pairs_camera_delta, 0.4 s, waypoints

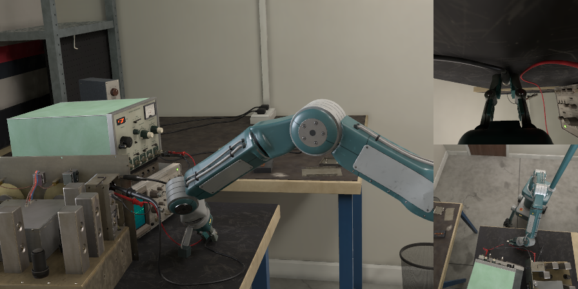R -18 231 1534, 30 58 76, -92 -4 39, 12. Base. Camera 1476, -6 -97 -25

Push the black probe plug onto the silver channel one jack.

position x=-4 y=-25 z=-3 rotation rx=-2.8 ry=-8.4 rz=-2.2 grip=-12 | base forward=+0 left=+0 turn_left=+0.0
